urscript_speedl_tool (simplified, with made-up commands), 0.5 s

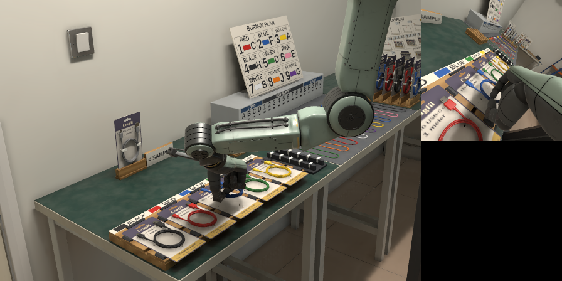R 17 640 1186, 2 100 6, 56 -6 83, 0, tips 22 44 128, 25 66 130, 8 54 76, -13 52 68. Base. Camera 679, -1 37 93, 100 4 0

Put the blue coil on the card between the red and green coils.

speedl(in_tool([-0.005, -0.002, 0.013, 0.00, 0.00, 0.01]), a=5)
rq_move(254)
set_thumb([0.000, 0.000, 0.000])
set_index([0.000, -0.002, 0.000])
set_middle([0.000, 0.000, 0.000])
set_ring([0.000, 0.000, 0.000])
set_base([0.000, 0.000, 0.000])
